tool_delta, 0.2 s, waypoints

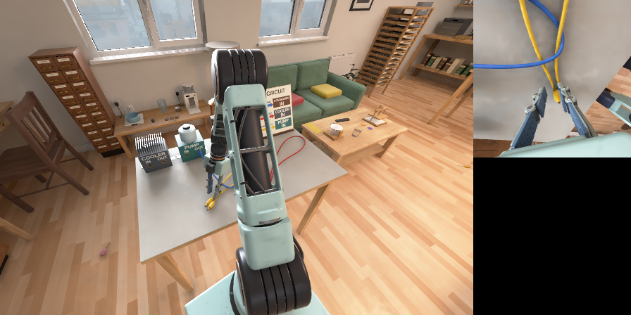R -107 663 475, -16 96 -23, 83 0 -56, 29. Base. Camera 704, 0 69 73, 100 0 0

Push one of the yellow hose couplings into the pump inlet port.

R506498498501500502500 B500500500
